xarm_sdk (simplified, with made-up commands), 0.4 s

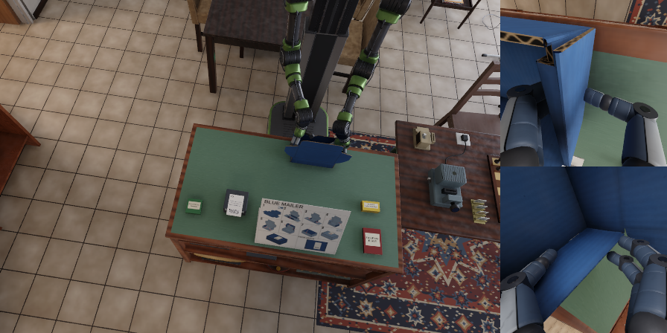R 536 -122 52, 62 -18 -77, 71 -30 64, 79, tips 0 -48 145, 12 55 145, -12 41 147. L 518 118 8, 15 -23 -96, 6 97 -23, 2, tips 0 7 124, 12 -12 129, -12 -13 129. Base. Camera 1498 -374 1797, -43 1 -90, -9 99 5
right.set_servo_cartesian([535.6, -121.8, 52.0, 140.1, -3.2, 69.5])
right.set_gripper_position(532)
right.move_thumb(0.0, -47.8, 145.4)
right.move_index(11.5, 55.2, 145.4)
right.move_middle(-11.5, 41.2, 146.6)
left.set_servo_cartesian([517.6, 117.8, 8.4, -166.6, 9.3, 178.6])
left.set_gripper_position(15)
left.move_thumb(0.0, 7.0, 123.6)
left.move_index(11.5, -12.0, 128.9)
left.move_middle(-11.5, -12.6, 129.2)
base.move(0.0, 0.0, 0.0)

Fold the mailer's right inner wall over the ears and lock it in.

right.set_servo_cartesian([538.8, -124.6, 47.2, 145.2, -0.9, 70.0])
right.set_gripper_position(431)
right.move_thumb(0.0, -41.2, 145.4)
right.move_index(11.5, 44.7, 146.8)
right.move_middle(-11.5, 40.8, 146.5)
left.set_servo_cartesian([513.6, 121.1, -1.2, -166.8, 8.7, 178.7])
left.set_gripper_position(0)
left.move_thumb(0.0, -5.2, 116.4)
left.move_index(11.5, 3.1, 122.3)
left.move_middle(-11.5, 3.4, 122.1)
base.move(0.1, 0.1, 0.0)
